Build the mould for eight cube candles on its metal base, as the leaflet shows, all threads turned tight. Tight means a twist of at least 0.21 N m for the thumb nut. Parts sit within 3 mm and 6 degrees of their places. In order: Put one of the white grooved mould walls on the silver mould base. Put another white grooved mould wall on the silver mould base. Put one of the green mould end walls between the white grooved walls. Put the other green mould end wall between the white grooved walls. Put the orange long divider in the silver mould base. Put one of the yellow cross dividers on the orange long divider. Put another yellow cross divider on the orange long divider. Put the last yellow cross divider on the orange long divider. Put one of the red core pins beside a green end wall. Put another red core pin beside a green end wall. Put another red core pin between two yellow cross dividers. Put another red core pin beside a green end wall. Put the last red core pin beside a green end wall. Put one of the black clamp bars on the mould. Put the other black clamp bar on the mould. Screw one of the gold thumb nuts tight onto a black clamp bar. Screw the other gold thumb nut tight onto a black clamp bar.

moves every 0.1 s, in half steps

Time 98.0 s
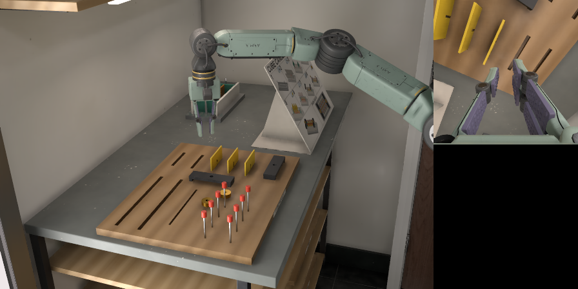C524 R483638593499600500401499487021e573586599

hold
hold
R521506485508510496497e512498510
R543514466518522493500e519498521
R568518446530532491500e521500523
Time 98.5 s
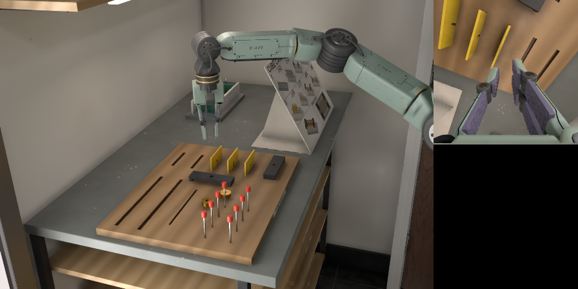C524 R486639591501600504400502493019e575586601

R582522437536540493500e518492513
R587524431538542495500e506492500
R582522435538540495500e495488486
R562516450530530497500e491484480
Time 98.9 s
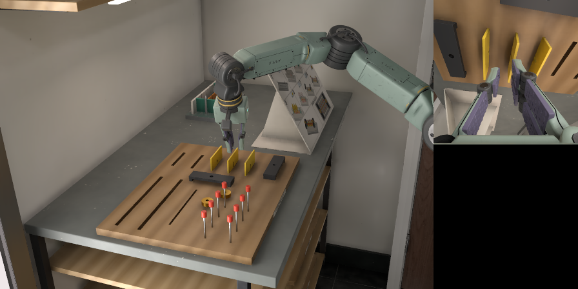C524 R504643578509595529402503522018e577584602

R543510466520520499500
R523506483510512498500
hold
hold
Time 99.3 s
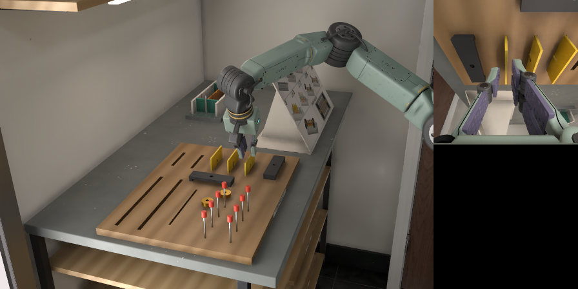C524 R512645572514590540406499535018e576582599

hold
R500510500498500498493
R500522500
R498526500
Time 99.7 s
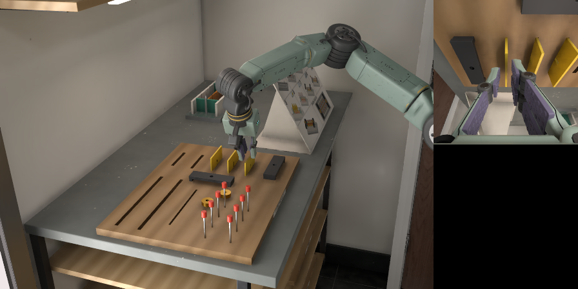C524 R512648572515591539406500535015e576583599

R498520500
hold
R500504500
R500502500500500500489
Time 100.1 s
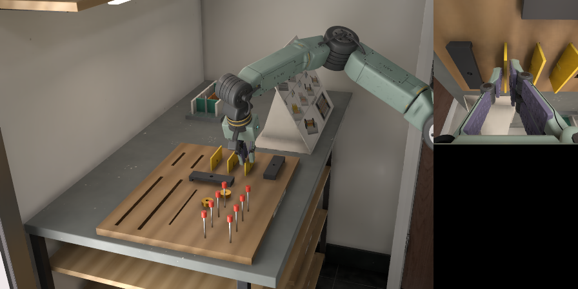C524 R511650572515591540406500535011e575585600

R500500500
hold
hold
hold
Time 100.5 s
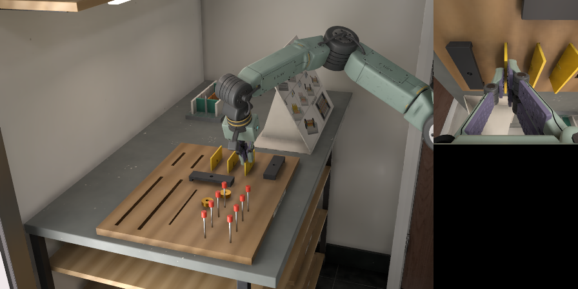C524 R511650572515591540406501535003e575585600

hold
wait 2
R500482500
R500460500
R500434498
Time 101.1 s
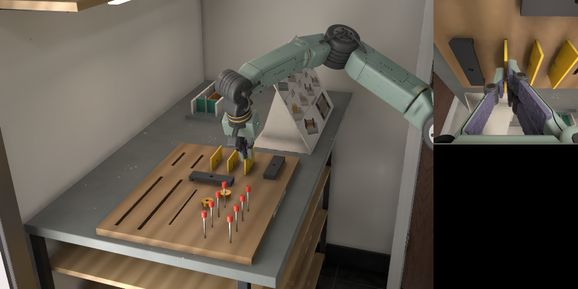C524 R511646572515591539406500535003e576583599

R498412494498496498500
R495408480492478496500
R491418466484458495500
R488450452478442493500
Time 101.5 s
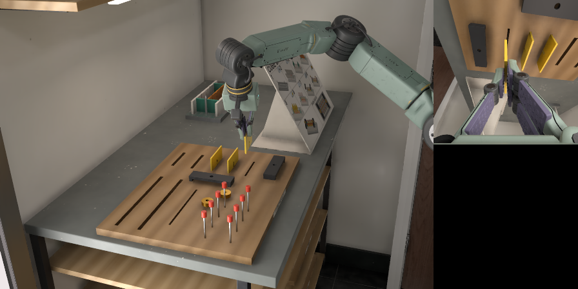C524 R510627567511593536402504519003e578576596

R484484443478430493500
R480502435478424495500
R480502435480422499500
R482500435482422503500
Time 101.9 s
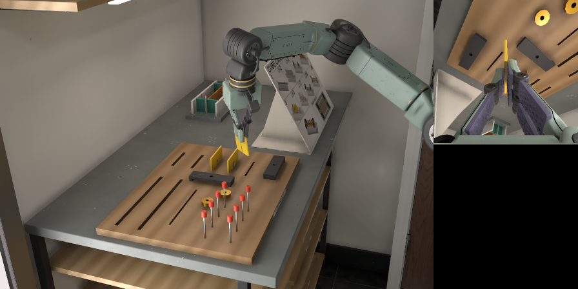C524 R507625554498597523407507464003e576580597

R482500437486424503500
R482502437488424506500
R482502437492424510500
R482500437493424514500
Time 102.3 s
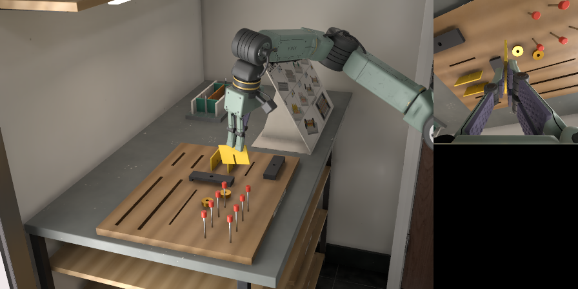C524 R503626540484598509442498418003e574585599

R482498437495422514500
R482500437499422518500
R482500437503424522500
R486502445505430522500
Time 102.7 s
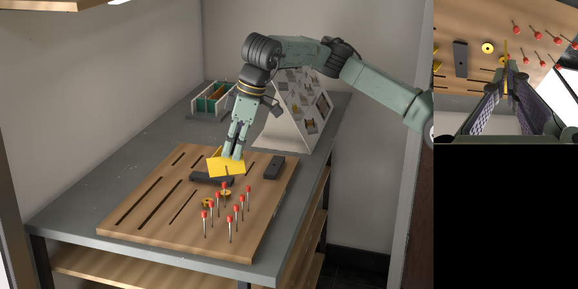C524 R499625526470595495497494400003e571591599

R488504454505434522500
R491510470505450518500
R495514482504468512500
R498510492502484506500
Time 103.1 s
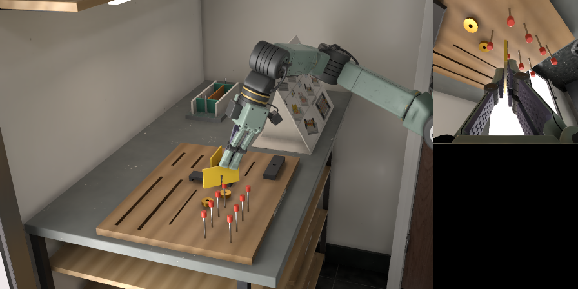C524 R498627519461591485535500406003e570596600

hold
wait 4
R500500502
hold
hold
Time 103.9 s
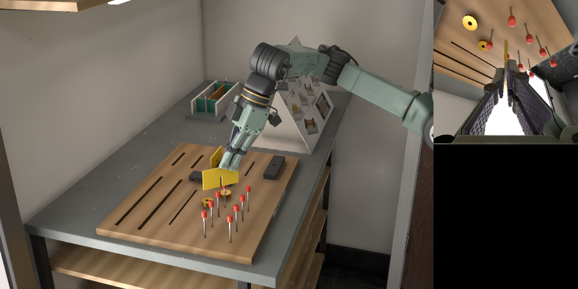C524 R497628519461591485537500407003e570596601

hold
B502499497
B505496490
B511491479
R498502502 B517486467
